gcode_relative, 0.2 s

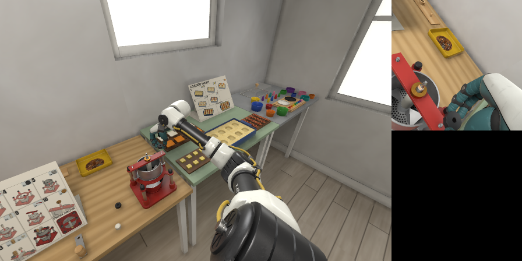R 498 -524 247, 0 1 -100, 99 11 0, 19, tips 15 30 124, 24 64 125, 6 64 125, -10 42 56, -22 42 51. Base. Camera 37 -83 746, 43 -71 -56, -86 -52 0

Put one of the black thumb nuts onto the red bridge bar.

G91 G1 X0.3 Y-0.2 Z-1.2 A0.0 B0.0 C0.0 S4.5
M100 (thumb) -1.1 -0.1 -0.3
M100 (ring) -0.9 0.8 -0.9
